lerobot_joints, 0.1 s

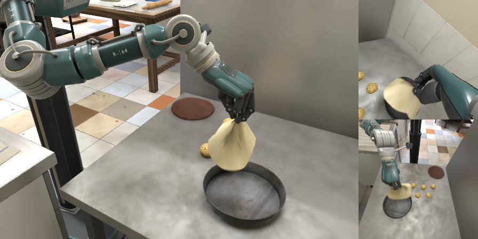R joints 48 41 -39 85 41 -66 28, 682 -232 218, 8 6 -99, 100 1 8, 0, tips 18 43 122, 24 57 127, 6 55 125, -10 43 56, -22 42 51. Torso joints 816. Camera 757 -825 573, -28 80 -53, 94 34 0
{"j1.pos": 48.4, "j2.pos": 40.5, "j3.pos": -38.9, "j4.pos": 85.1, "j5.pos": 41.1, "j6.pos": -66.2, "j7.pos": 27.6, "grip.pos": 0, "thumb_x.pos": 18.4, "thumb_y.pos": 42.8, "thumb_z.pos": 122.4, "index_x.pos": 24.4, "index_y.pos": 57.3, "index_z.pos": 126.6, "middle_x.pos": 5.6, "middle_y.pos": 54.5, "middle_z.pos": 125.4, "ring_x.pos": -9.8, "ring_y.pos": 43.1, "ring_z.pos": 56.0, "little_x.pos": -21.7, "little_y.pos": 41.7, "little_z.pos": 51.2, "t1.pos": 815.5}

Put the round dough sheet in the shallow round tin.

{"j1.pos": 49.0, "j2.pos": 37.7, "j3.pos": -39.8, "j4.pos": 74.6, "j5.pos": 40.5, "j6.pos": -58.6, "j7.pos": 22.9, "grip.pos": 0, "thumb_x.pos": 21.1, "thumb_y.pos": 77.5, "thumb_z.pos": 101.5, "index_x.pos": 18.8, "index_y.pos": 32.8, "index_z.pos": 114.7, "middle_x.pos": 4.7, "middle_y.pos": 34.8, "middle_z.pos": 113.3, "ring_x.pos": -9.9, "ring_y.pos": 43.3, "ring_z.pos": 55.6, "little_x.pos": -21.3, "little_y.pos": 41.7, "little_z.pos": 51.2, "t1.pos": 815.6}
